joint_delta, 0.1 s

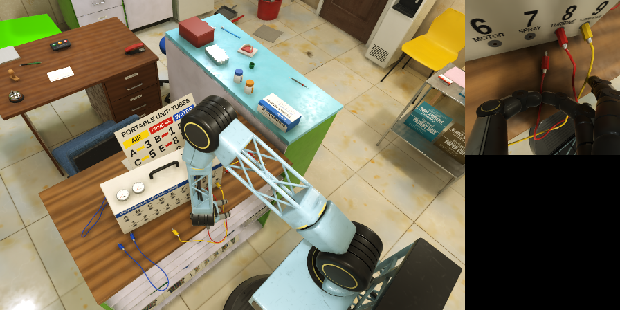R joints -10 64 5 123 57 -35 77, 575 17 12, 29 -36 -89, -53 -83 16, 0, tips 0 -13 158, 30 94 177, 0 6 163, -30 94 177. Torso joints 780. Base. Camera 147 449 1303, 36 -47 -80, -70 -71 9

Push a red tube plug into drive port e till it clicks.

Rt500507496i500500501m500485490r500500500 B500500500
